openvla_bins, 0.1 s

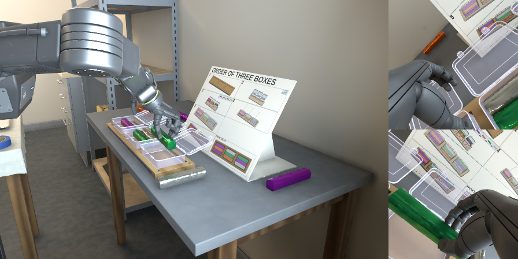R -83 15 880, -5 92 39, 87 -15 47, 22, tips 13 19 104, 20 54 105, 6 53 105, -8 35 47, -18 35 43. L -198 -71 1127, -2 95 31, -88 13 -46, 54, tips 12 -6 105, 20 -72 106, 5 -73 105, -8 -34 54, -18 -33 49. Base. Camera 391, -1 -95 -32

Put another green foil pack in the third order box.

128 128 128 128 128 128 23 128 128 128 128 128 128 128 128 128 128 128 128 128 128 128 124 120 148 128 128 128 171 128 128 128 128 128 128 128 128 128 128 128 128 128 128 128 128 128 128
